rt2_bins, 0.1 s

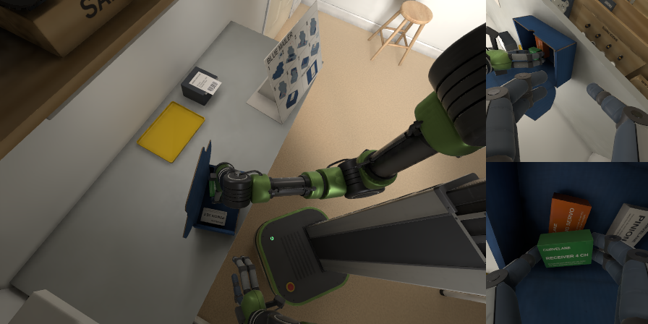R 413 -367 854, 24 -5 -97, 23 97 0, 57, tips 0 -38 145, 12 36 146, -12 36 147. L 429 -100 930, 3 -76 -64, 36 61 -71, 52, tips 0 35 146, 12 -33 146, -12 -34 147. Base. Camera 459 -156 1617, -21 -33 -92, -94 33 9

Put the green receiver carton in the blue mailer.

0 126 129 127 128 128 117 169 128 128 128 128 128 128 128 128 128 128 128 128 128 128 128 151 128 128 128 128 128 128 128 128 128 128 128 128
